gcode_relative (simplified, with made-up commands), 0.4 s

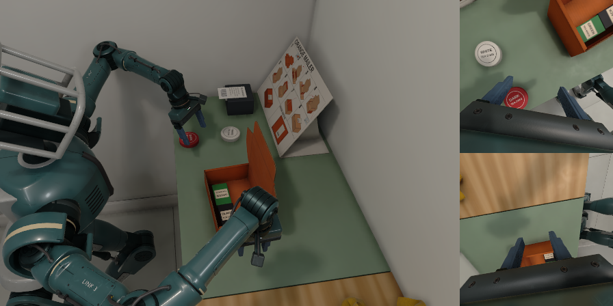R 510 -260 182, 1 11 -99, -100 -2 -1, 50. L 428 260 117, 27 -18 -95, -67 -74 -5, 91. Base. Camera 360 -712 991, 14 69 -71, 98 -19 1

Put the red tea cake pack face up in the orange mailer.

T2 G91 G1 X-18.6 Y66.0 Z-22.3 A-5.2 B-2.7 C14.3 S101.6
